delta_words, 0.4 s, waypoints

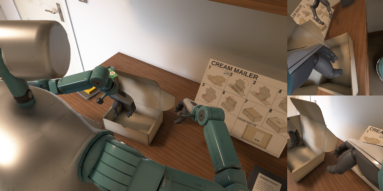R 119 701 634, -45 87 19, 16 -13 98, 44, tips 15 18 124, 21 77 126, 4 77 125. L -118 741 687, -17 98 -3, -97 -18 -14, 35, tips 15 -22 124, 21 -72 125, 4 -73 126. Base. Camera 847, -2 68 74, 100 3 0

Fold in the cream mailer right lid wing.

R right 40 up 6 away 34 tipaway 5 cw 13 tipleft 11 open 1t500500500i500500500m500500500 L right 25 down 77 away 4 tipaway 0t500500500 B500500500
